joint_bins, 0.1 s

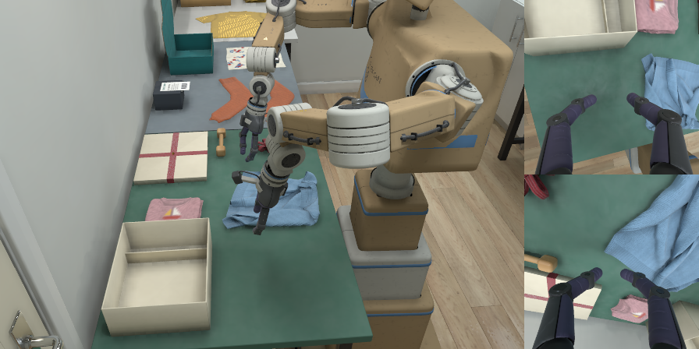R joints 91 16 -112 94 -60 -14 55, 433 -129 886, 23 9 -97, -36 93 0, 26, tips 0 -22 146, 0 21 147. L joints 110 45 -122 120 -54 -8 -110, 400 251 962, 26 -17 -95, -4 -99 16, 45, tips 0 31 146, 0 -31 147. Torso joints 557. Base. Camera 393 1047 1694, -1 -80 -60, -100 2 -1

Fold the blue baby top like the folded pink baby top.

127 130 126 128 133 129 112 54 128 128 128 128 128 128 128 128 128 128 128 128 128 92 128 128 128 128 128 128 128 128 128 128
